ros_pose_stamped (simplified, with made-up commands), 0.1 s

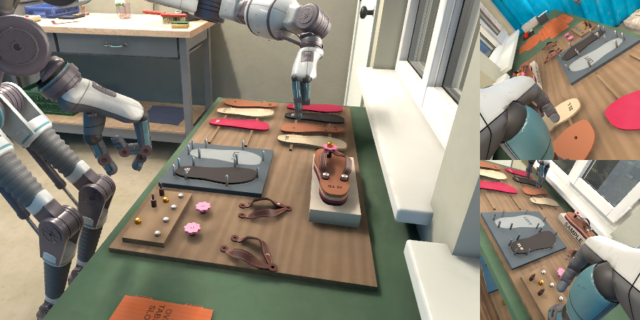R 533 -368 135, -1 0 -100, 85 53 0, 12, tips 22 35 153, 23 81 155, 8 55 93. L 805 150 83, 1 -1 -100, -6 100 -2, 45, tips 22 -14 153, 21 -103 155, 8 -54 93. Base. Camera 880 -910 464, -21 86 -47, 97 23 0
right_pose: {position: {x: 0.5330, y: -0.3683, z: 0.1353}, orientation: {x: -0.485, y: -0.875, z: 0.001, w: 0.003}}
right_gripper: {position: 0.0118}
right_thumb: {thumb_x: 0.0215, thumb_y: 0.0354, thumb_z: 0.1535}
right_index: {index_x: 0.0233, index_y: 0.0806, index_z: 0.1545}
right_middle: {middle_x: 0.0084, middle_y: 0.0546, middle_z: 0.0932}
left_pose: {position: {x: 0.8050, y: 0.1500, z: 0.0828}, orientation: {x: -0.031, y: 0.999, z: -0.008, w: 0.004}}
left_gripper: {position: 0.0448}
left_thumb: {thumb_x: 0.0216, thumb_y: -0.0135, thumb_z: 0.1533}
left_index: {index_x: 0.0215, index_y: -0.1032, index_z: 0.1550}
left_middle: {middle_x: 0.0085, middle_y: -0.0542, middle_z: 0.0929}
base: {forward: 0.0000, left: 0.0000, turn_left: 0.000}

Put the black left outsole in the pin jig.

right_pose: {position: {x: 0.5333, y: -0.3685, z: 0.1356}, orientation: {x: -0.485, y: -0.875, z: 0.001, w: 0.003}}
right_gripper: {position: 0.0120}
right_thumb: {thumb_x: 0.0216, thumb_y: 0.0351, thumb_z: 0.1539}
right_index: {index_x: 0.0232, index_y: 0.0811, index_z: 0.1546}
right_middle: {middle_x: 0.0082, middle_y: 0.0546, middle_z: 0.0935}
left_pose: {position: {x: 0.8280, y: 0.1999, z: 0.0818}, orientation: {x: -0.034, y: 0.999, z: -0.004, w: 0.005}}
left_gripper: {position: 0.0452}
left_thumb: {thumb_x: 0.0217, thumb_y: -0.0132, thumb_z: 0.1534}
left_index: {index_x: 0.0214, index_y: -0.1032, index_z: 0.1550}
left_middle: {middle_x: 0.0085, middle_y: -0.0542, middle_z: 0.0934}
base: {forward: -0.0001, left: 0.0000, turn_left: 0.000}
